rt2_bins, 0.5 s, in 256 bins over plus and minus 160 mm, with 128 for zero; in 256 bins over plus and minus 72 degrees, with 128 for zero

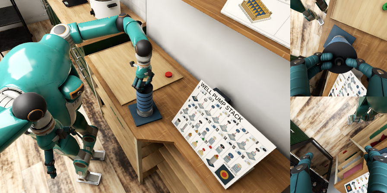R 254 -360 1135, 0 -1 -100, 0 100 -1, 126, tips 0 -75 146, 12 74 147, -12 74 147. L 478 69 1021, 0 -1 -100, 59 81 -1, 28, tips 0 24 129, 12 -21 130, -12 -21 131. Base. Camera 558 -613 1730, -7 66 -75, 99 10 -1

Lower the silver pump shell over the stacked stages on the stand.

0 128 128 128 128 128 128 0 128 128 128 128 128 128 128 128 128 128 129 140 128 128 128 196 128 128 128 128 128 128 128 128 128 128 128 128
